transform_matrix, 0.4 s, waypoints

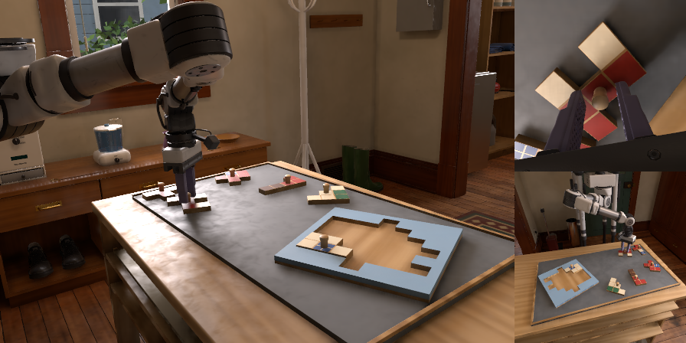R 588 57 38, 1 0 -100, -79 -62 -1, 32. Base. Camera 146 -862 382, 55 79 -28, 81 -59 -5
matrix: 0.615 -0.788 0.007 0.588 -0.788 -0.615 0.000 0.057 0.004 -0.005 -1.000 0.038; gripper: 0.032
base: 0.000 0.000 0.000

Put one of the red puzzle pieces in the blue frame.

matrix: 0.615 -0.788 0.008 0.588 -0.788 -0.615 -0.001 0.057 0.005 -0.006 -1.000 0.037; gripper: 0.000
